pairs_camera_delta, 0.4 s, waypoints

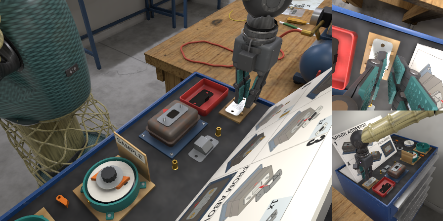R 195 -38 596, 6 74 67, 75 41 -52, 14. Camera 438, -5 -74 -67

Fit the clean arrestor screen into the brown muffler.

position x=+2 y=+16 z=+13
